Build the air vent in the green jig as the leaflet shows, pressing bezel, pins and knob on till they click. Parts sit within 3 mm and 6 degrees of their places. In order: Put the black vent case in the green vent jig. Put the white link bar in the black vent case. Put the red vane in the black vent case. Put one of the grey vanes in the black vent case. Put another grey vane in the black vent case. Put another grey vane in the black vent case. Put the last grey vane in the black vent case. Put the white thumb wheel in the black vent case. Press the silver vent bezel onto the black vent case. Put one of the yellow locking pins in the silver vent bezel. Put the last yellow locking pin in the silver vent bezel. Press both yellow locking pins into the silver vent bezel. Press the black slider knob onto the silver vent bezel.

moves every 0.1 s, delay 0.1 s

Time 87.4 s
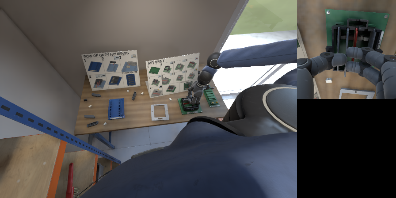C558 R582703373493600499512500401000t500489659i515509660m485509660e669557332

R500501499499500500500
R499502499498500499500
R498503499499500497500
R498503498501500495500
R498503498502499495500e492501513
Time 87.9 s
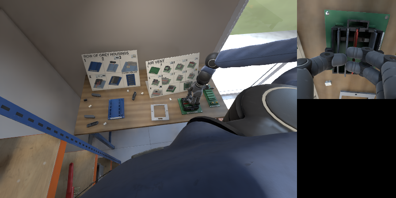C558 R582705373498600499512499401000t500489659i515509660m485509660e666558336

R498502498
R498500499501500498500
hold
hold
hold
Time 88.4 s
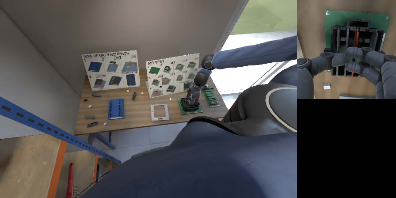C558 R582706373500600500513500401000t500489659i515509660m485509660e664558339

Rt500503498i500498499
Rt500501500i500499500m500499500
Rt500499500i500501500m500501500
Rt500498500i500502500m500503500
Rt500497500i500503500
Ri500503500m500503500
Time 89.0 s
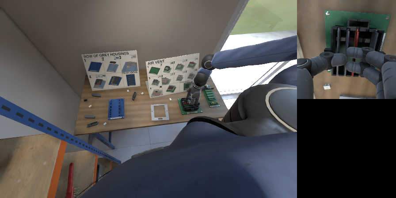C558 R582706373500600500513500401000t500488659i515510661m485511660e664558339

hold
hold
hold
R500497498
R500495498
R499490499
